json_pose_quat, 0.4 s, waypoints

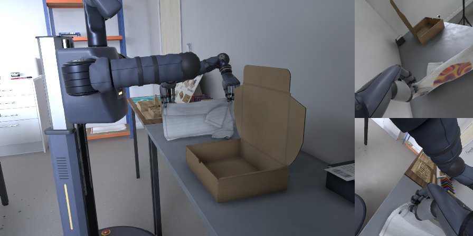R 262 265 160, 0 0 -100, -33 94 0, 0, tips 16 42 123, 21 56 125, 5 55 125, -12 50 122, -28 52 109. L 580 378 160, 0 0 -100, -34 94 0, 0, tips 16 -47 121, 21 -59 125, 4 -55 124, -12 -52 122, -28 -54 109. Base. Camera 419 -1044 433, -7 96 -25, 100 7 -4
{"right": {"position": [0.262, 0.265, 0.160], "rotation": [0.001, 0.168, -0.986, 0.002], "gripper": 0.000, "thumb": [0.016, 0.042, 0.123], "index": [0.021, 0.056, 0.125], "middle": [0.005, 0.055, 0.125], "ring": [-0.012, 0.050, 0.122], "little": [-0.028, 0.052, 0.109]}, "left": {"position": [0.580, 0.378, 0.160], "rotation": [0.003, 0.171, -0.985, 0.002], "gripper": 0.000, "thumb": [0.016, -0.047, 0.121], "index": [0.021, -0.059, 0.125], "middle": [0.004, -0.055, 0.124], "ring": [-0.012, -0.052, 0.122], "little": [-0.028, -0.054, 0.109]}, "base": [0.000, 0.000, 0.000]}

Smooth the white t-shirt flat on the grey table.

{"right": {"position": [0.259, 0.274, 0.152], "rotation": [0.001, 0.168, -0.986, 0.001], "thumb": [0.021, 0.080, 0.099], "index": [0.019, 0.032, 0.114], "middle": [0.005, 0.043, 0.119]}, "left": {"position": [0.577, 0.387, 0.153], "thumb": [0.021, -0.080, 0.099], "index": [0.020, -0.035, 0.114], "middle": [0.005, -0.046, 0.119]}}
